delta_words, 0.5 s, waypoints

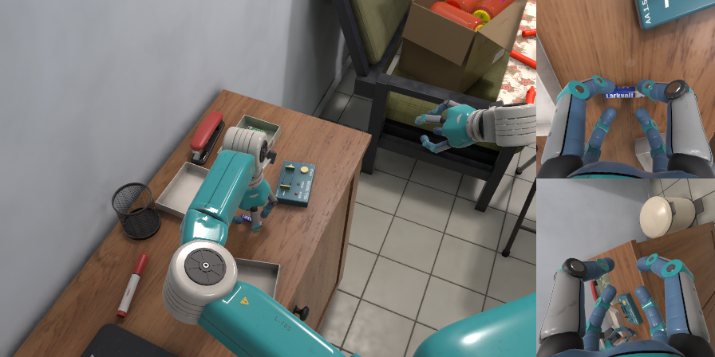R 315 794 768, -45 64 62, -31 54 -78, 38, tips 0 -26 123, 26 0 124, 0 26 123, -25 0 124. L -67 899 619, 0 100 -2, 97 1 26, 38, tips 0 25 123, 26 0 123, 0 -26 123, -26 0 123. Camera 926, -3 78 63, 100 4 0

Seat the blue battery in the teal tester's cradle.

R right 0 tipaway 0 close 1t500501500i500500500m500500500r501500500 L down 15 near 1 ccw 1 close 23t500488500i488500500m500511500r511500500
